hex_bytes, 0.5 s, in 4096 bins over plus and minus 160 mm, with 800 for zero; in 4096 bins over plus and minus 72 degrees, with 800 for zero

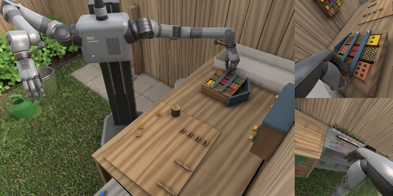R -518 593 727, 1 100 0, 37 -1 -93, 96, tips 17 -13 122, 29 106 123, 6 107 125, -18 107 121. L 500 845 1159, -1 100 -1, -25 0 97, 15, tips 18 -30 123, 25 -60 124, 6 -62 124, -14 -43 56. Base. Camera 946, -4 68 73, 100 5 0

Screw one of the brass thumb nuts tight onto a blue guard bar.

8008008008008008000008008008008008008008008008008008008007E08217F37FA800C26FF4800800800800800800800800800800800800800800800
